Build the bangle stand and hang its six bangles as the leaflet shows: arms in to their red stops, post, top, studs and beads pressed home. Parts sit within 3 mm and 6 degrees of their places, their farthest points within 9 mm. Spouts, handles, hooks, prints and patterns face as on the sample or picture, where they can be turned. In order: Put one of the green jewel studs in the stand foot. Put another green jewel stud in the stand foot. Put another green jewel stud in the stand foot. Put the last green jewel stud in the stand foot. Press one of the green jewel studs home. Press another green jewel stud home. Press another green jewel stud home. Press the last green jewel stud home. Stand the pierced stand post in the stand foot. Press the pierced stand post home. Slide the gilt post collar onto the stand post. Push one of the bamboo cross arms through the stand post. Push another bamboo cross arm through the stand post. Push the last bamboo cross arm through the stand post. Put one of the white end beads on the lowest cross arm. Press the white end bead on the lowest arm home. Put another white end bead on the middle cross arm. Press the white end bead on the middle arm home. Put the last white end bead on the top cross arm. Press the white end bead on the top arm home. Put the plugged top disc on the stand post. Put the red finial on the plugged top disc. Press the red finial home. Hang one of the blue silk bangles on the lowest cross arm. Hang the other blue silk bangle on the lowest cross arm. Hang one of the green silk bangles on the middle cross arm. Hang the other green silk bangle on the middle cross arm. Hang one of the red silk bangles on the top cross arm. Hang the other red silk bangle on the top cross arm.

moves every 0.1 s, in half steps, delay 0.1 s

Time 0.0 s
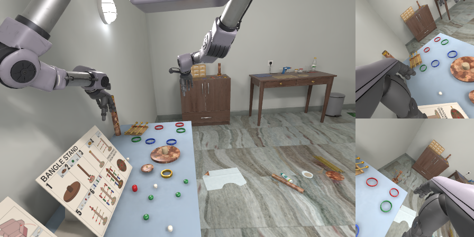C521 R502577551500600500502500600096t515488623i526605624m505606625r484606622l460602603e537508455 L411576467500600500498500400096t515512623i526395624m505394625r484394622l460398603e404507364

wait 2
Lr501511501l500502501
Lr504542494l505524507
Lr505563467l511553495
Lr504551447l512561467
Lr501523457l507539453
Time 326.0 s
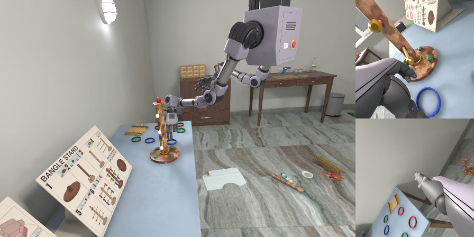C521 R541588654438524425438544566027t556604574i530638603m505654602r480644598l456623585e636579608 L476642539500600500502500600085t515503624i525404625m505404625r489460566l473462560e544579522

hold
L500506500
L501514502
Ri500499500 L501526502
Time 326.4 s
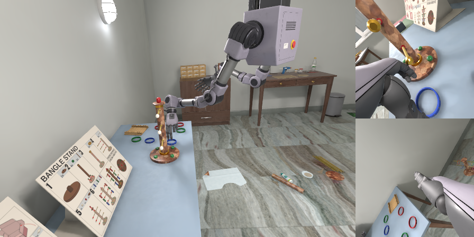C521 R541588654438524425438544566028t556604574i530640601m505654602r480644598l456623585e636579609 L476643539500600500502500600085t515503624i525404625m505404625r489460566l473462560e543578522

Ri500503496 L501536502
L499536503
L499532503
L500526500
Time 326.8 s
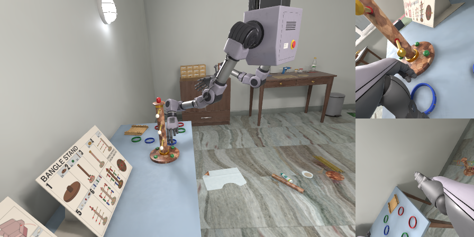C521 R541588654438524426438544566028t556604574i530640601m505654602r480644598l456623585e636579608 L475651539500600500502500600085t515503624i525404625m505404625r489460566l473462560e542577524

L500520500t500498500i500502500m500502500
Ri500499500 L500514500t500495500i500505500m500505500
Ri500503496 L500508500i499505500m500505500
L500504500t500496500i499505500m500505500
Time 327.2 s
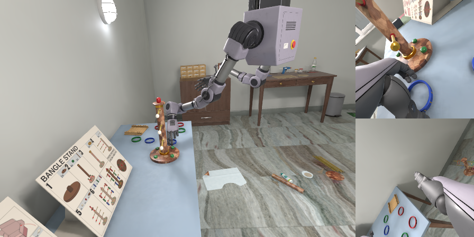C521 R541588654438524425438544566027t556604574i530639603m505654602r480644598l456623585e636579608 L475654539500600500502500600076t515499624i525408625m505408625r489460566l473462560e541576526

Lt500496500i499505500m500505500
Lt500496500i500505500m500505500
Lt500496500i500505500m500505500
Ri500499500 Lt500496500i500505500m500505500
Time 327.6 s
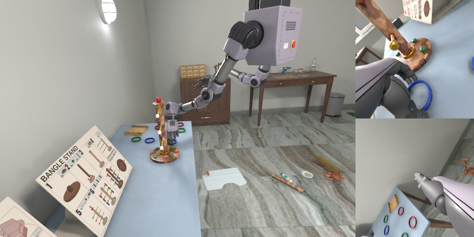C521 R541588654438524425438544566028t556604574i530641600m505654602r480644598l456623585e636579608 L475654539500600500502500600067t515495624i524414625m505413625r489460566l473462560e540576526

Ri500503496 Lt500501500i500505500m500505500
Rt509494503i500499500m500498502r500499501 Lt500498500i500501500m500501500
Rt522471519i499490509m500488511r502479516l501498503 Lt500494500i500501500r500500498l500500498
Rt516441537i497476518m500474518r506434521l508463520 Lr500500497
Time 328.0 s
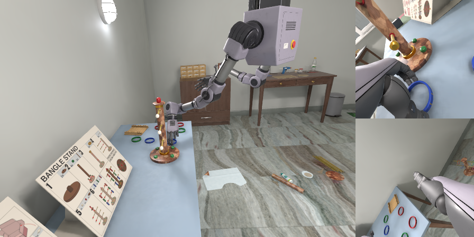C521 R541588654438524425438544566031t565597578i529636606m505650605r480640602l456622585e636579609 L475654539500600500502500600065t515495624i524415625m505415625r489460565l473462559e541576526

Rt485416546i497474517m500461519r508404489l516426506 Lm500501500l500500497
Rt443415534i498479512m500469513r506421454l516422474 Lt501495500i500503500m500503499r500500497
Rt447443516m500479506r502462449l509453456 Lr500499498l500499498
Rt467466500m500491502 Lm500503500r500499498
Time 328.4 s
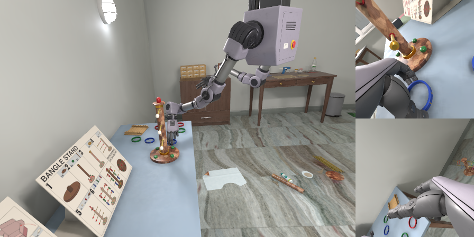C521 R541588654438524425438544566091t530503627i526606624m505611625r489541575l473539572e636579608 L475654539500600500502500600064t515494624i524415625m505415625r489460562l473462556e541576526

Rt486485496r500499491l500499488
Rt492492498l500500496
R500502500t494503500i499493501m500497499 Lt500491500i500505500m500504499l500500499
R500506500504496500500t498509501i499491501m500495500 Lt500487500i500507500m500506499r500499498l500499498
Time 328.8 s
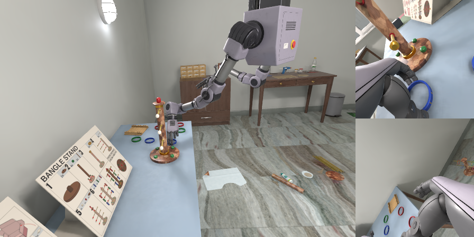C521 R541589654438524425438544566096t515488623i526604624m505606625r489540566l473538560e636579608 L475654539500600500502500600064t515494624i524415625m505415625r489459561l473461555e540576526

R500512500511490500500t500505501i499492501m500495500 L500498500r500499497
R498520501520484500500t500505500m500494500 L500492500t501487500l500499498
R497528499524480501500t500502500m500495500 L502484504502502499500r500499497l500499498
R497532499526478500500m500496500 L504476509500510500500
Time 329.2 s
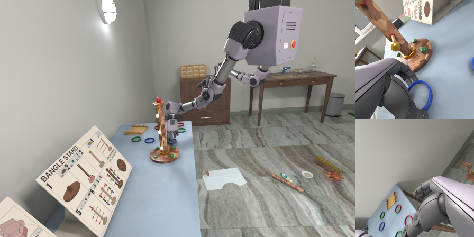C521 R541593654446533423431535564087t515496625i525596625m505599625r489540566l473538559e634577610 L475652540500600500503500600063t515493624i524416625m505415625r488458558l472460553e541577525

R499534498528478499500 L508468518500518500500
R499534498530476500500 L512462529500528500500
R498534496529476501500 L513458531500534500500
R497532497528478499500 L514456533500538500500
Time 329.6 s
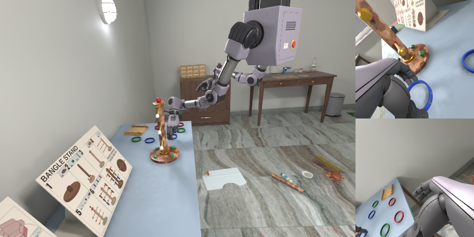C521 R541601653459549423421522557085t515497624i525596625m505597625r489540566l473538559e630575612 L478645545500600500521500598063t515493624i524416625m505415625r488457556l472460552e548580524

R499534498530478498500t500501500 L512452529500538500500
R499532498529476501500 L513452525500536500500
R498534496529476501500 L510448524500538500500
R498534496530476498500 L510446524500538500500
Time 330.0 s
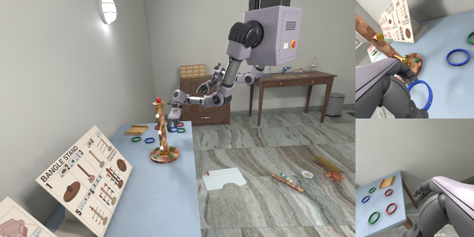C521 R541609653472565429412511545084t515498624i525596625m505597625r489540566l473538559e626574612 L480634551500600500548500588063t515493624i524416625m505415625r488457556l472460552e557582523

R498534496528478499500 L508444518500536500500
R498534496529478501500 L505440517500538500500
R498534496529476501500 L504440514500538500500
R498534494530476498500 L503440512500538500500
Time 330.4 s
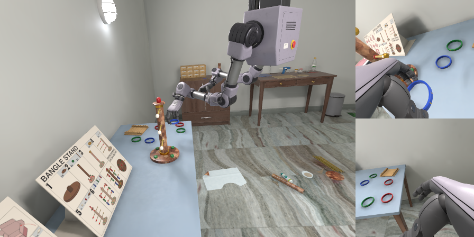C521 R542617653483579441405503531084t515498624i525596625m505597625r489540566l473538559e622572611 L482621555500600500571500571063t515493624i524416625m505415625r488457556l472460552e563583522

R498534496530478498500 L502440510500538500500
R500534494529478501500 L501436508500538500500
R500534494529476501500 L500436504500536500500
R500536494528476499500 L499438503500538500500
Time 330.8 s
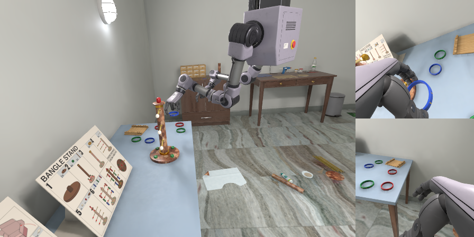C521 R542625652492590457401498514084t515498624i525596625m505597625r489540566l473538559e618572609 L482607556500600500587500549063t515493624i524416625m505415625r488457556l472460552e566584522

R498534494528476499500 L496436502500538500500
R500536496529478501500 L496436500500538500500
R500534496529478501500 L495438498500538500500
R501536493528478499500 L491438495500536500500
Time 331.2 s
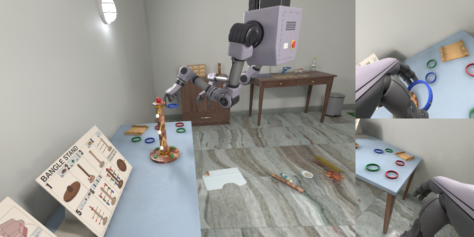C521 R542633652497597476400496496084t515498624i525596625m505597625r489540566l473538559e616573605 L481594556500600500598500522063t515493624i524416625m505415625r488457556l472460552e565584522

R501536493528476499500 L488436492500538500500
R500534494528478499500 L488438492500538500500
R502530495524480501500 L487440490500538500500
R500522496518486501500 L486442488500536500500
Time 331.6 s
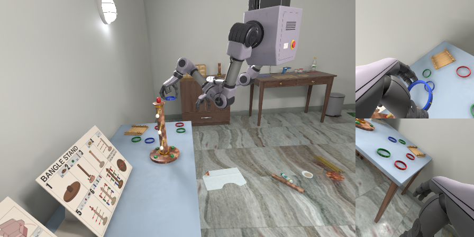C521 R542640651500600495402499479084t515498624i525596625m505597625r489540566l473538559e614573601 L479580554500600500600500494063t515493624i524416625m505415625r488457556l472460552e555583518

R499512498511492500500 L484444487499536498500
L480446484499538498500
L478446483502538499500
R500500500 L478450483502538499500
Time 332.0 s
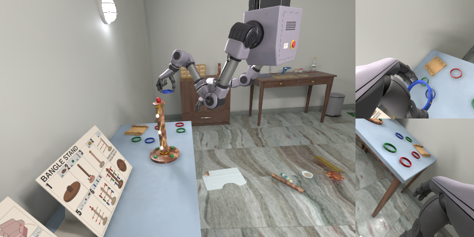C521 R542642651500600500403500476084t515498624i525596625m505597625r489540566l473538559e614574600 L475569551500600500594500466063t515493624i524416625m505415625r488457556l472460552e539580508

L475454482500538500500
L473458481500536500500
L472462479502536499500
L472466479502536499500
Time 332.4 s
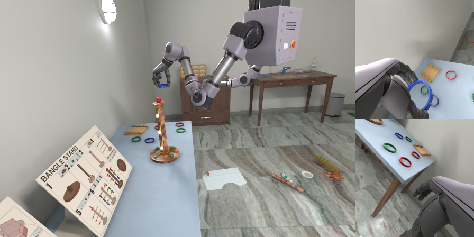C521 R542642652500600500403500476084t515498624i525596625m505597625r489540566l473538559e614574600 L469559547499600499581500441063t515493624i524416625m505415625r488457556l472460552e520569486

L474472480502532499500
L482482488504520498500
L489490494504512498500
hold
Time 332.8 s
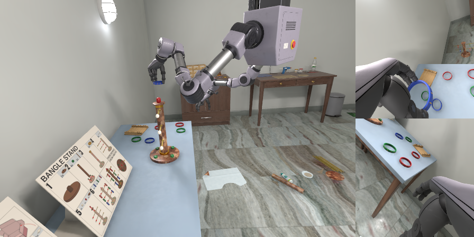C521 R542642651500600500403500476084t515498624i525596625m505597625r489540566l473538559e614574600 L465555544500600499569500428063t515493624i524416625m505415625r488457556l472460552e511554467

hold
hold
hold
B501502502
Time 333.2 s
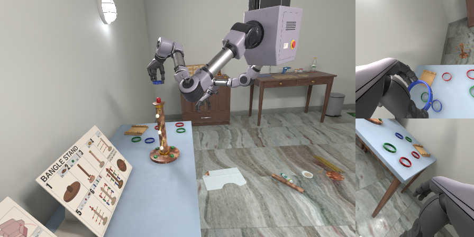C521 R542642651500600500403500476084t515498624i525596625m505597625r489540566l473538559e614574600 L465555544500600500569500428063t515493624i524416625m505415625r488457556l472460552e511553465

B502509510
B505520522
B508532535
B510543546
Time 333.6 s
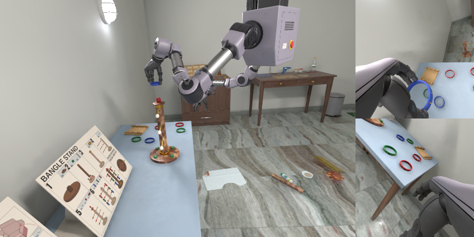C521 R529642643500600500405500470084t515498624i525596625m505597625r489540566l473538559e603574596 L458555531500600500573500432063t515493624i524416625m505415625r488457556l472460552e508553455

B511551554
B512559563
B513562567
B513564569
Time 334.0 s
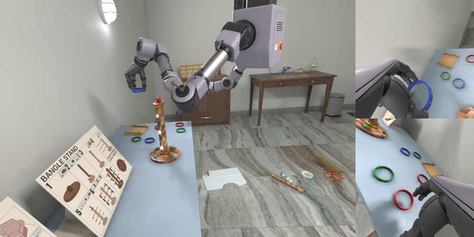C521 R488642610500600500411500453084t515498624i525596625m505597625r489540566l473538559e570574578 L439555488500600500584500446063t515493624i524416625m505415625r488457556l472460552e502553422

B513564568
B512560564
B511554558
L503502503499500498500 B510546550
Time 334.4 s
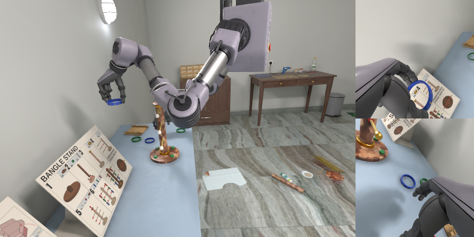C521 R453642568500600500422500437084t515498624i525596625m505597625r489540566l473538559e540574552 L428555439500600500593500463063t515493624i524416625m505415625r488457556l472460552e503553386

B508538541
B506526528
B504515516
hold
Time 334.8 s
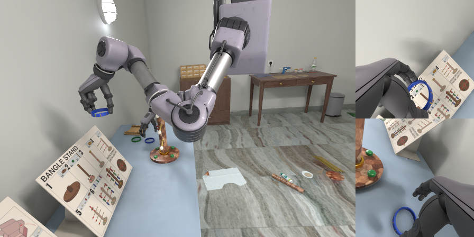C521 R439642545501600500428500430084t515498624i525596625m505597625r489540566l473538559e527574538 L426555414500600500596500472063t515493624i524416625m505415625r488457556l472460552e505553370

hold
hold
hold
hold
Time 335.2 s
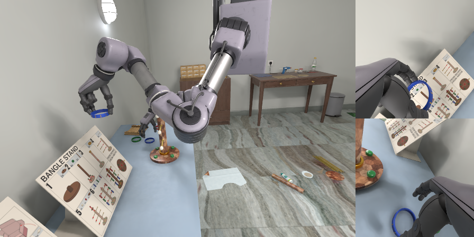C521 R439642546500600500428500430084t515498624i525596625m505597625r489540566l473538559e527574538 L426555415500600500596500472063t515493624i524416625m505415625r488457556l472460552e505554370

hold
hold
R499506503
R498514505
R498524510
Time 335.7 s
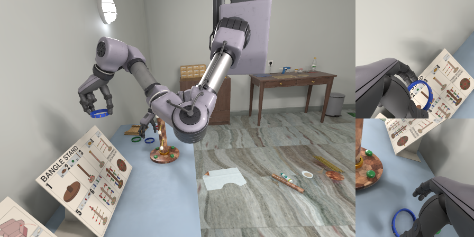C521 R439643547500600500428500430084t515498624i525596625m505597625r489540566l473538559e526573539 L426555415500600500596500472063t515493624i524416625m505415625r488457556l472460552e505554370

R496532510
R498536510
R497534508
R498530505
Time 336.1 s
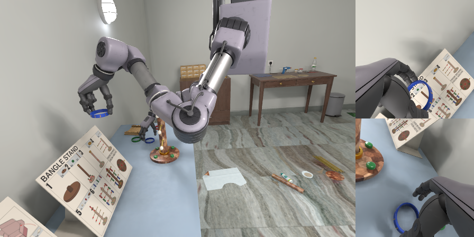C521 R438650549501600500428500430084t515498624i525596625m505597625r489540566l473538559e522570542 L426555415500600500596500472063t515493624i524416625m505415625r488457556l472460552e505554370

R499524503t500503500i500498500m500498500
R500516500t500506500i500495500m500495500
R502510499m500495500
R500504500t500505500i500495500m500495500
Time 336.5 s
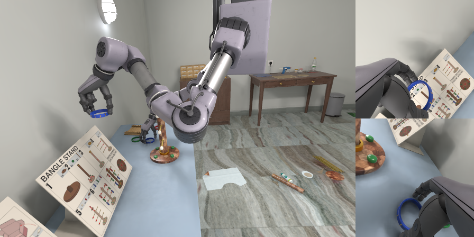C521 R438654549500600500428500430075t515503624i525592625m505593625r489540566l473538559e519567543 L426555415500600500596500472063t515493624i524416625m505415625r488457556l472460552e505554370

Rt500505500i500495500m500495500
Rt500505500i500495500m500495500
Rt499505500i500495500m500495500
Rt499505500i500495500m500495500
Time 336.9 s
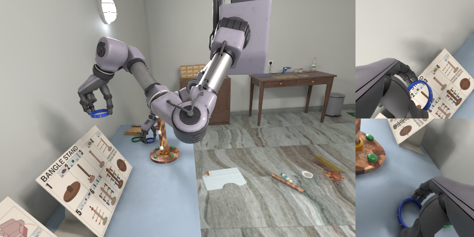C521 R438654549500600500428500430065t515507624i524587625m505588625r489540566l473538559e519567543 L426555415500600500596500472063t515493624i524416625m505415625r488457556l472460552e505554370

Rt500502500i500499500m500499500
Rt501507500i500498500m500498500r500500499l500500499
R501500502t501512500i500496500m500496499r500500497l500500497
Rt501513500i500495500m500495499
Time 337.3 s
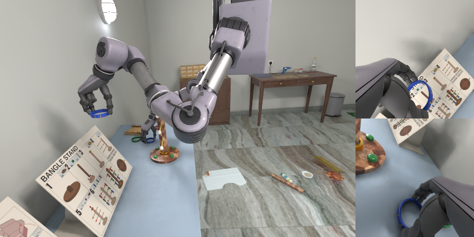C521 R438654549500600500428500430064t515508624i524586625m505587625r489540565l473538558e519567543 L426555415500600500596500472063t515493624i524416625m505415625r488457556l472460552e505554370

Ri499493500m500493499r500500497
Rt501512499r500500497l500500498
Rl500500498
R500496500r500500497l500500498 L503504503502500499500
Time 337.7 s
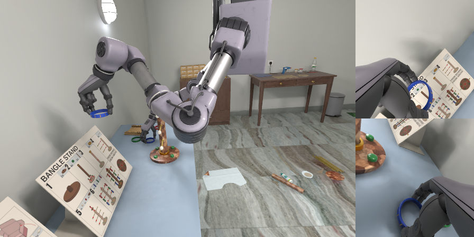C521 R438654549500600500428500430063t515509624i524586625m505587625r489540561l473538555e519567543 L426555415500600500596500472063t515493624i524416625m505415625r488457556l472460552e505554370

R500492500r500501497l500501498 L508512508508498499500
R502484499497502499500 L513528514516496496500
R506476498491506495500r500501498l500501498 L523544523526492494500
R512472497483510490500 L528554531531490491500
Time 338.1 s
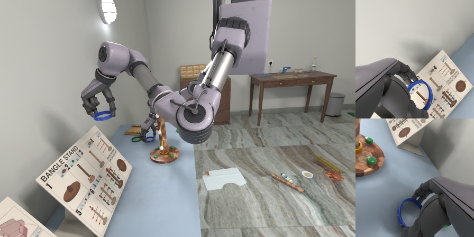C521 R439651549502600497427499432063t515509624i524586625m505587625r488541558l473539553e522569543 L429560418503599511597500475063t515493624i524416625m505415625r488457556l472460552e511551364

R516472497475512487500r500501498l500501498 L532562534535490490500
R517478499472514486500 L532562534537490491500
R517478499471516482500 L535564535537490491500
R519482494469518483500r500501499l500501499 L535564535537490491500
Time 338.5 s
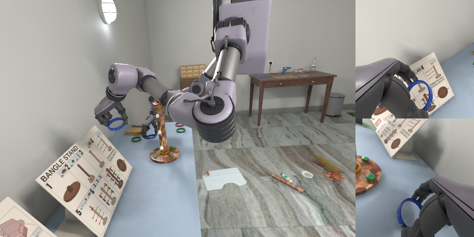C521 R443646547511597477420496440063t515509624i524586625m505587625r488542556l472540551e524570547 L436573426508593536598498482063t515493624i524416625m505415625r488457556l472460552e522546356

R518482497469518483500 L533566536537490491500
R521484498471516482500 L532566534537490491500
R520484496469516483500 L533566536537490489500
R521486498469516483500 L533566536535490490500
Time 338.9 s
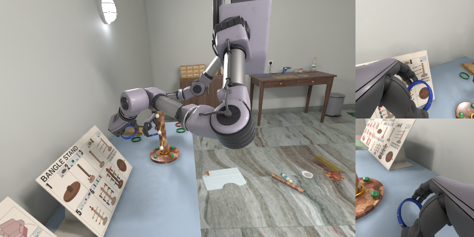C521 R447642546519587454412494452063t515509624i524586625m505587625r488543555l472540551e526571551 L443587435511579561599495489063t515493624i524416625m505415625r488457556l472460552e534556360

R521488498471516482500 L535564535535490490500
R520490496471516482500 L535566535535490491500
R522492495470518485500 L535566535535490491500
R523492497469518483500 L535568535535490490500
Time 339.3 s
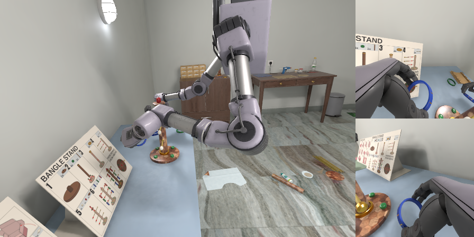C521 R452639544522572434407496465063t515509624i524586625m505587625r488543555l472540551e529572555 L451600444511559580599490494063t515493624i524416625m505415625r488457556l472460552e546567371

R523492497469516483500 L535566535535490490500
R519492494469516483500 L533566536535490490500
R522494495471516482500 L533566538535490490500
R524496494471516482500 L535568537537490489500
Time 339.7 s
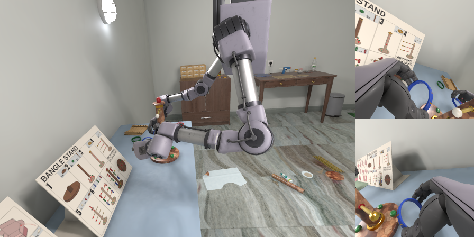C521 R456636542521552417403503477063t515509624i524586625m505587625r488543555l472540551e533573558 L458614452508535593599484498063t515493624i524416625m505415625r488457556l472460552e555575382

R522496495471516484500 L535568537535490490500
R521496493470518485500 L533566536533490490500
R523496492470518485500 L533564536533492490500
R524496494469516483500 L528552530527494493500
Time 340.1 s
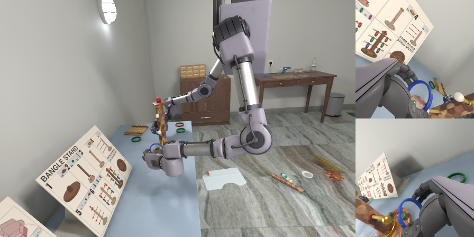C521 R461635541515530406401511488063t515509624i524586625m505587625r488543555l472540551e540576560 L465627461502509600597477500063t515493624i524416625m505415625r488457556l472460552e557580393

R522496495471516482500 L517534521520496496500
R521496493471516484500 L508518509510496498500
R522496491471516484500 L503506503504498498500
R520496491475514487500
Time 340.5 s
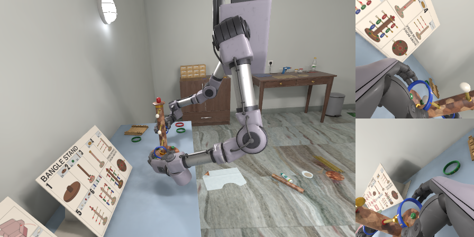C521 R465633539506508401402522496063t515509624i524586625m505587625r488543555l472540551e547579560 L468632464499500600597475501063t515493624i524416625m505415625r488457556l472460552e557582397

R514498496483510490500
R506498500491504495500
hold
hold
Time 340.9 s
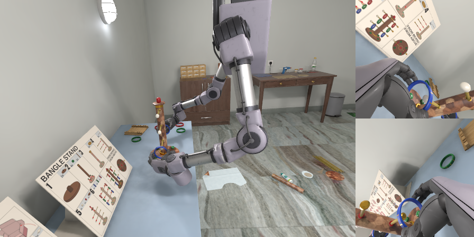C521 R467632539502499400403526498063t515509624i524586625m505587625r488543555l472540551e551581559 L467632464499500600597475501063t515493624i524416625m505415625r488457556l472460552e557582397

hold
R500500496498502501500 L502502504
R502502488 L502502510
R502504475 L503504523502502499500
R501504462 L502504536
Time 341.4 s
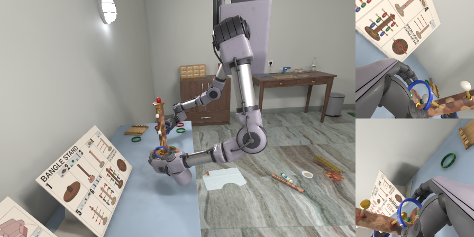C521 R468632536501499400403526499063t515509624i524586625m505587625r488543555l472540551e552582558 L468632466500499600597474500063t515493624i524416625m505415625r488457556l472460552e557583399

R502502454497500499500 L502504545
R500504450t502512500 L501504548
R500508454500500500500 L500506546
R499508461 L499508539
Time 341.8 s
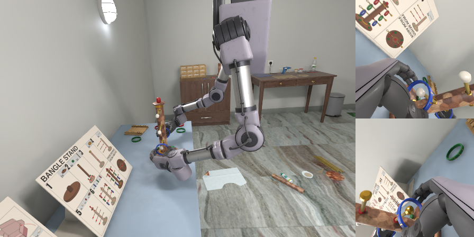C521 R468633526501498400403526498063t516508624i524586625m505586625r488543555l472540551e554584551 L468633476500499600597474500063t515493624i524416625m505415625r488457556l472460552e557585408

R500510465 L500510535
R501512471 L499510529
R501512478 L499510522
R500510485 L500510515
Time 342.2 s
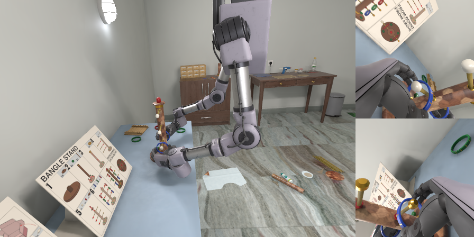C521 R468636520501498400403526498063t516508625i524586625m505586625r488543555l472540551e554585547 L468636482500499600597474500063t515493624i524416625m505415625r488457556l472460552e557586414

R500506494 L500508506
R499504498
L500502500
hold
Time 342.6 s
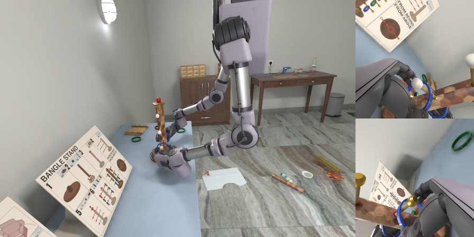C521 R468637519501498400403526498063t516508625i524586625m505586625r488543555l472540551e553584547 L468637483500499600597474500063t515493624i524416625m505415625r488457556l472460552e556587415

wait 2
Rt500506500i500497500m500497500 Lt501494500i500503500m500503500
Rt501500500i500499500m500499500 Lt500499500i500501500m500501500
Rt500499500i500501500m500501500 Lt500501500i500499500m500499500
Ri500501500
